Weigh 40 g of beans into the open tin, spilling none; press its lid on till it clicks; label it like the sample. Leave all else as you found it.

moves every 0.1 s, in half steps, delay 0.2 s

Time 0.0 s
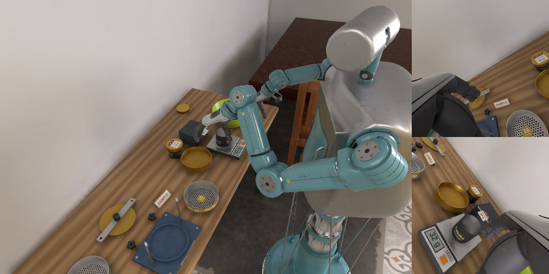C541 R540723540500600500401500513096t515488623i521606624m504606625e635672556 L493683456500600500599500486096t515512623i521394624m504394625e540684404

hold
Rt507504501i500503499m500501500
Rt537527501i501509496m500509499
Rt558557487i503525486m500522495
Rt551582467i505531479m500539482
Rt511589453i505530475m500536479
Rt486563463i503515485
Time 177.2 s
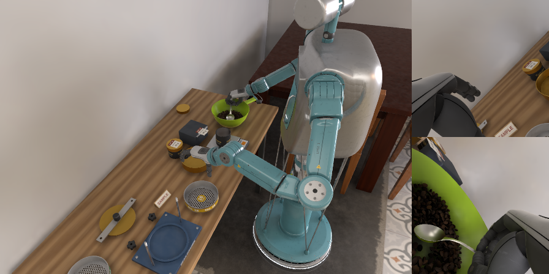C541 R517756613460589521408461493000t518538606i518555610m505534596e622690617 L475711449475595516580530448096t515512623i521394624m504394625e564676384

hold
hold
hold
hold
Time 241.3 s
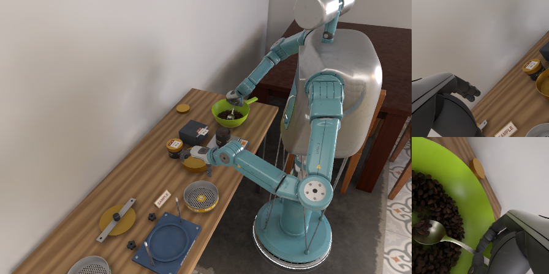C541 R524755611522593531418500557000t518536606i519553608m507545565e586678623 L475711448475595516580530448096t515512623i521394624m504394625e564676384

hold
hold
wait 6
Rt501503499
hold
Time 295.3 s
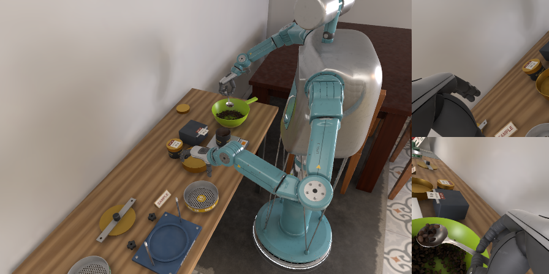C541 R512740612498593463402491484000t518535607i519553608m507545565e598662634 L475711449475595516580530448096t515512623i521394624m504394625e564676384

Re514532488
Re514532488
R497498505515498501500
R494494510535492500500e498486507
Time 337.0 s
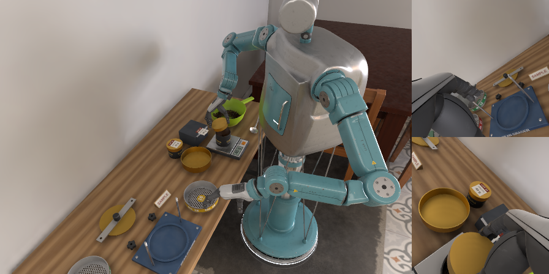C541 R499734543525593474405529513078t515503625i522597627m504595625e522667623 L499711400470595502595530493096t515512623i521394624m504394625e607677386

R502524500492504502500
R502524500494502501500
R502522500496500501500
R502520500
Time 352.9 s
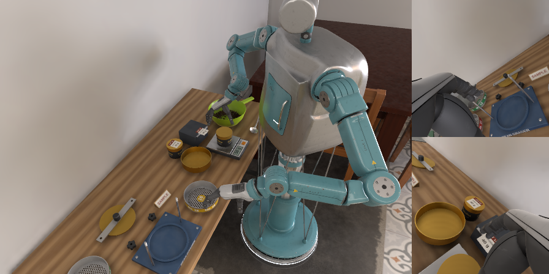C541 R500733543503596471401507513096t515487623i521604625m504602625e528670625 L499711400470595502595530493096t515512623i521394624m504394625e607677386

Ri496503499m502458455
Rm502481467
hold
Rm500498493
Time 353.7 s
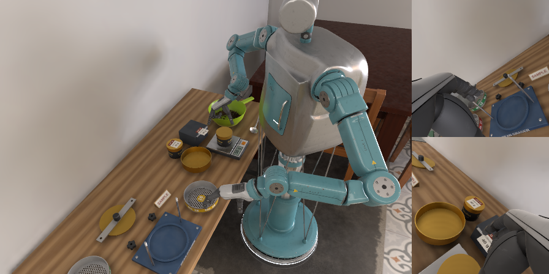C541 R500733543503596471401507513072t515487623i515606624m506543575e528670625 L499711400470595502595530493096t515512623i521394624m504394625e607677386

Lt543468499i502485493m500490498
Lt559437483i504470481m500476494
Lt545414463i505471479m500462483
Lt502413452i504476478m500465480
Lt483443466i502489488m500483488
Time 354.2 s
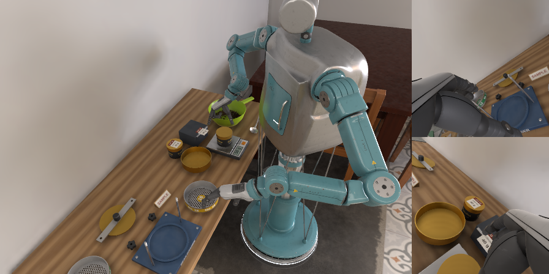C541 R500733543503596471401507513072t515487623i515606624m506543575e528670625 L499711400470595502595530493081t567471617i524373613m504376622e607677386

Lt483474484i501496496m500492492
Lt492494497i498504504m500501501
Lt495509507i492531521m499533518
Lt489524512i491565527m500584511
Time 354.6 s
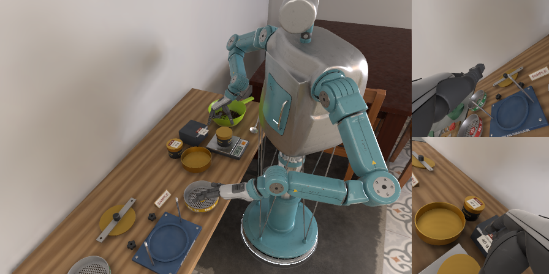C541 R500733543503596471401507513072t515487623i515606624m506543575e528670625 L499711400470595502595530493031t562400577i526360601m504350605e607677386

Lt479538509i494576519m502597477
Lt468545497i498559505m503569455
Li500532497m502527462
Li499511498
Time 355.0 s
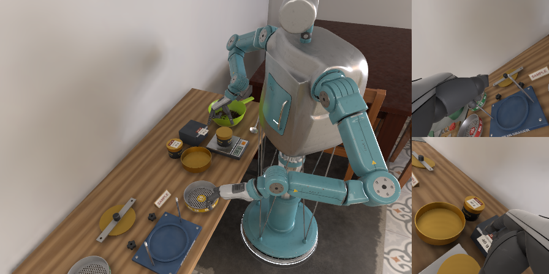C541 R500733543503596471401507513072t515487623i515606624m506543575e528670625 L499711400470595502595530493000t544428589i517428629m504444605e607677386

Li500504499m500502493
Lt498502498i500504499m500500495
Lt497502498i500503499
Lt498502499i500503499
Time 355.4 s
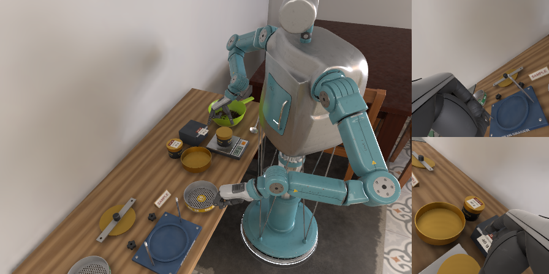C541 R500733543503596471401507513072t515487623i515606624m506543575e528670625 L499711400470595502595530493000t524454582i516448626m506457577e607677386

Li500502499
Lt499501500
hold
hold
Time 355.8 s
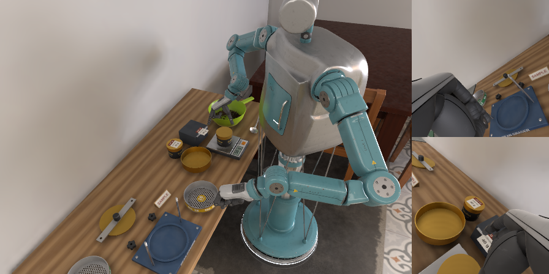C541 R500733543503596471401507513072t515487623i515606624m506543575e528670625 L499711400470595502595530493000t522456580i517453624m506456575e607677386

R498500499504494499500t501510502i500491502 Li500498501
R495500497510488498500t501516502i500485502 Li500498501
R492502494517478494500t500516501i500484501
R490504492524468490500t500512500i500489500
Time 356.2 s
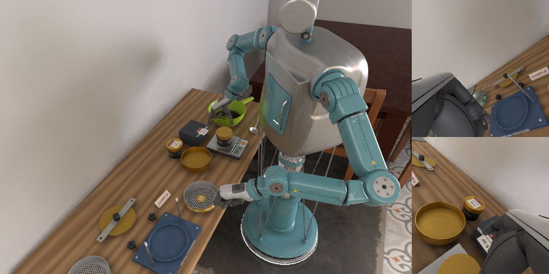C541 R500733542505596473401508510065t515492624i515600625m506543575e527670624 L499711400470595502595530493000t521456580i518454624m506456575e607677386

R487504491530462489500t500511500i500490500e460500473
R489506490532458488500t500513500i500489500
R487506489532458486500t500513500i500489500
R487508489534458486500t500511500i500489500
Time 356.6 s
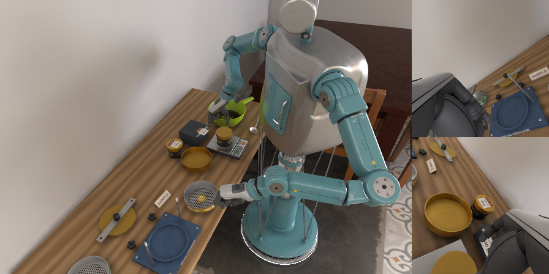C541 R499734542515598491401514492043t515507624i515586626m506543575e522671621 L499711400470595502595530493000t521456580i518453624m506456575e607677386

R487508489534456488500t500509500i500495500
R489508488534456488500t500503500i500494500
R489508488532456486500t500502500i500495500
R489510488532456486500t500502499i500495499
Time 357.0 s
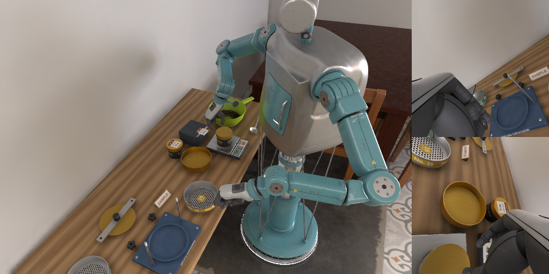C541 R496735541523595521410529467022t515521625i516573626m506543574e513672612 L499711400470595502595530493000t521456580i518453624m506456575e607676386

R489510488532456488500t501511497i501488497m500500497
R491510488534458488500t500502500i500497500m500501500
R491510488534458488500t500506499i500493499m500500499e466498438
R491512490532456488500t499496501i499506501m500500502
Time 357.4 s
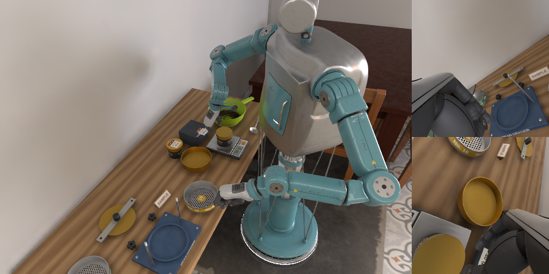C541 R493737539519582553431550448011t516528623i516564624m506543573e503674597 L499711400470595502595530493000t521456580i518453624m506456575e607676386

R491512490532456486500m500500501
R491512490532458486500
R491510490532458488500
R494510491532456488500
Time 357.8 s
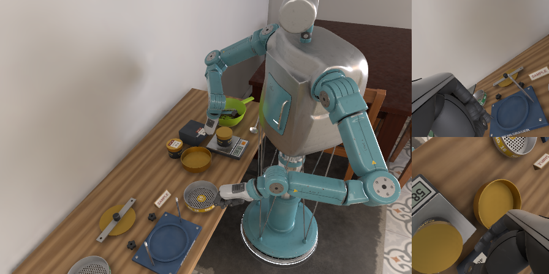C541 R491739538508567574452567444013t515527624i515566625m506543574e498674587 L499711400470595502595530493000t521456580i518453624m506456575e607676386

R494512493532456488500
R494512493532456488500
R495512495534458486500
R497510495534458486500
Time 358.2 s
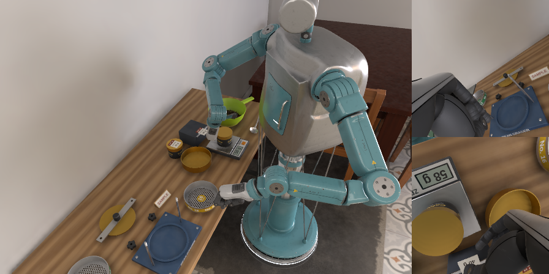C541 R489741537484545588479586453016t515525624i515569625m506544574e495675571 L499711400470595502595530493000t521456580i518453624m506456575e607676386

R497510495532458488500
R497512497528460489500
R496520499524466490500
R496528501518474491500
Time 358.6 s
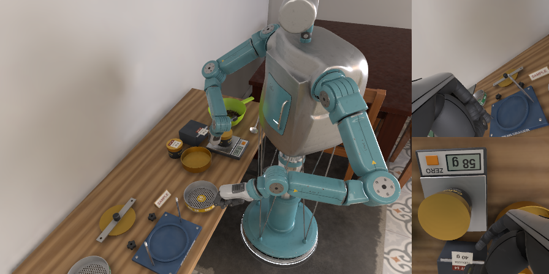C541 R487742535460526588501596472016t515525624i515569625m506544574e496676561 L499711400470595502595530493000t521456580i518453624m506456575e607676386

R497534503511486495500
R497536505504494499500
R499530504
R500520502
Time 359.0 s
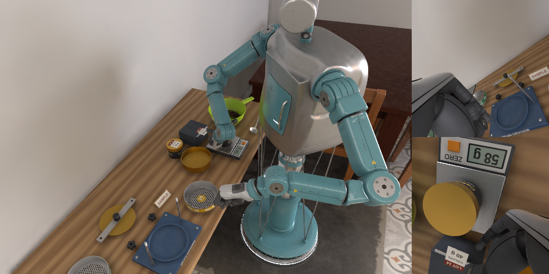C541 R485748536448518583509598485016t515525624i515569625m506544574e498679557 L499711400470595502595530493000t521456580i518453624m506456575e607676386

R500510500500500498500
hold
hold
hold
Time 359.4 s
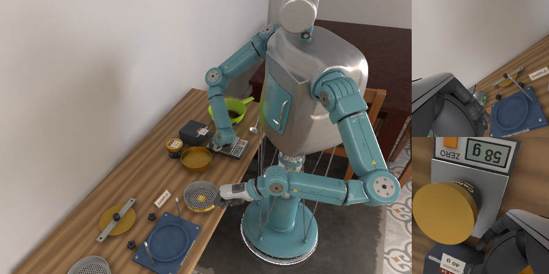C541 R485752536447518583510598485016t515525624i515569625m506544574e499680557 L499711400470595502595530493000t521456580i518453624m506456575e607676386

R496500507t500504500i500496500
R489502515e492492508
R483504525t500501500i499500500
R480506529500500502500t501507498i501493498m500500499
R481506531t500501500i500499500m499500500
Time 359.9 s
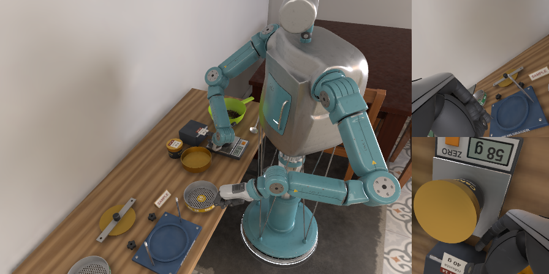C541 R484752538447518583510598485012t515528624i515566625m506544574e498679559 L499711400470595502595530493000t521456580i518453624m506456575e607677386

R482506529t501504499i501495499m500500499
R487504522t501510497i502489497m500500497
R491504513t502518494i503482493
R495502505t499496502i499505502m500500501
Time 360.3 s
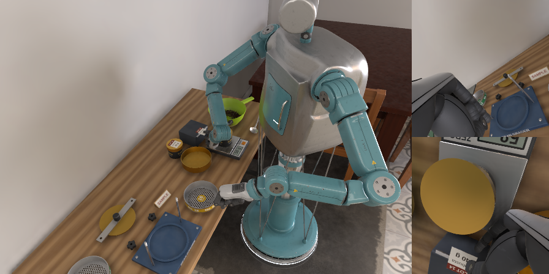C541 R480753545447518583509598485007t516531623i516562624m506544574e497678563 L499711400470595502595530493000t521456580i518453624m506456575e607677386

R499500502
Rt498487504i497514505
Rt500494501i498509502m500500501
Rt500499500i498506501
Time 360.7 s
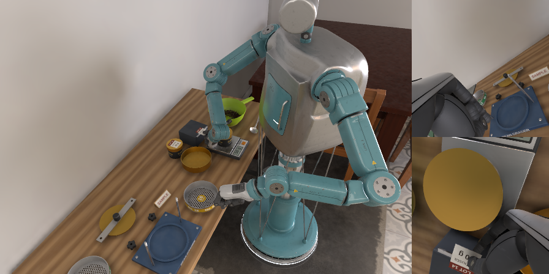C541 R479753546447518583509598485006t515532624i516562625m506544574e497678564 L499711400470595502595530493000t521456580i518453624m506456575e607677386

Ri499503500
hold
Ri500500499
hold
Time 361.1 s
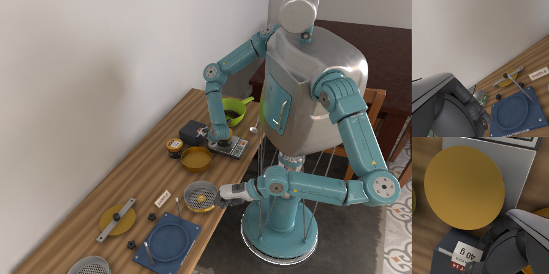C541 R479753546447518583509598485012t515529624i514568626m506544574e497678564 L499711400470595502595530493000t521456580i518453624m506456575e607677386

Ri500499499
hold
Ri500499500
Rt500505500i500496500
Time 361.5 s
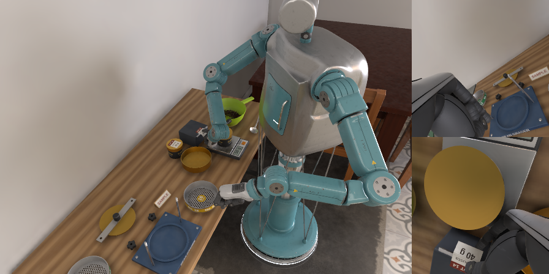C541 R479753546447518583509598485011t515529624i515566625m506544574e497678564 L499711400470595502595530493000t521456580i518453624m506456575e607677386

R500498498
R500498500i501495500
Rt500504500i501495500
Rt500504500
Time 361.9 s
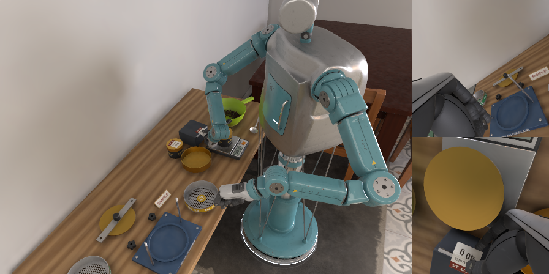C541 R479753546447518583509598485006t515532624i515564625m506544574e497678564 L499711400470595502595530493000t521456580i518453624m506456575e607677386

Rt500504500i500501500
Rt500504500i499503500
Rt500504500
Rt500505500
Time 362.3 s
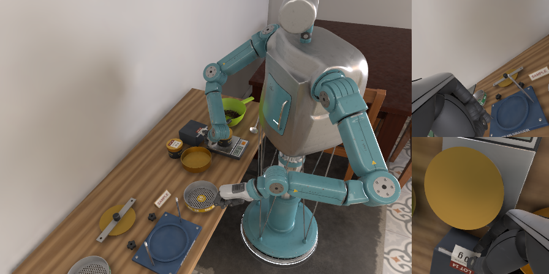C541 R479753546447518583509598485000t515537624i516560625m506544574e497678564 L499711400470595502595530493000t521456580i518453624m506456575e607677386

Rt500501500i500499500
Rt500503499i501495499m500500499
Rt500506497i501491498m500500497
Ri501492498
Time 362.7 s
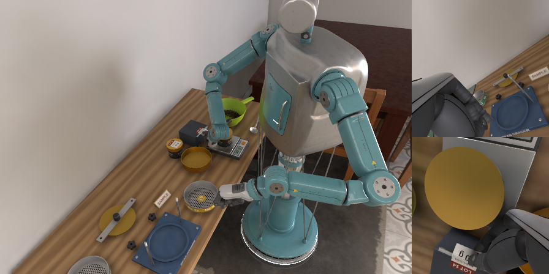C541 R479753546447518583509598485000t515541625i515561625m506544574e497678564 L499711400470595502595530493000t521456580i518453624m506456575e607677386

Rt501506498m500500497
Rm500500497
Rm500500497
Rm500500497
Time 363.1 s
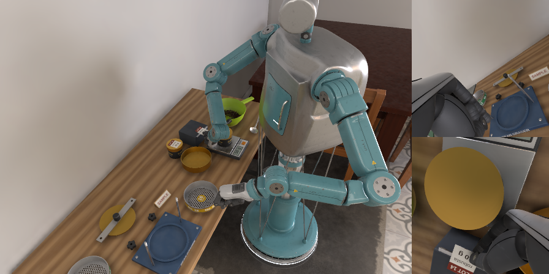C541 R479753546447518583509598485000t515544623i516556624m506544571e497678564 L499711400470595502595530493000t521456580i518453624m506456575e607677386

Rt501505498m500500497
Rm500500497
Ri501495498m500500497
R501498498m500500497
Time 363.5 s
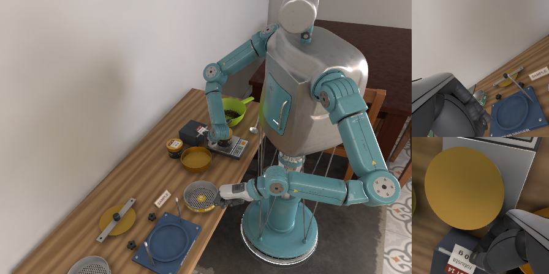C541 R479753546447518583509598485000t516544623i516556624m506544567e497678564 L499711400470595502595530493000t521456580i518453624m506456575e607677386

R503496495
R504494493t500505498m500501498
R506492490502500501500
R509490486505500503500
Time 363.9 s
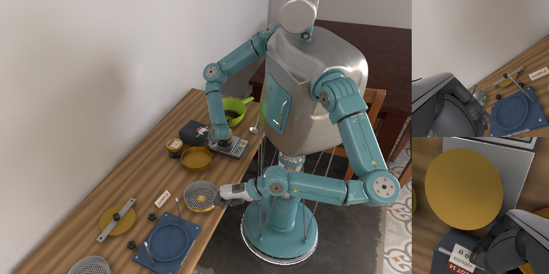C541 R480753545447518583509598485000t516544623i516556624m507544564e497678564 L499711400470595502595530493000t521456580i518453624m506456575e607677386

R513486478505500503500
R516482473505500503500
R514474480t501505499
R510464483502500501500
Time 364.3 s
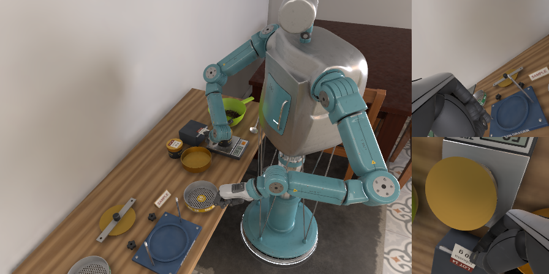C541 R481751543447515583508599487000t516545623i516556624m507545563e497678561 L499711400470595502595530493000t521456580i518453624m506456575e607677386

R509462487e489480490
R508468490e489478490
R504478493e492484494
hold
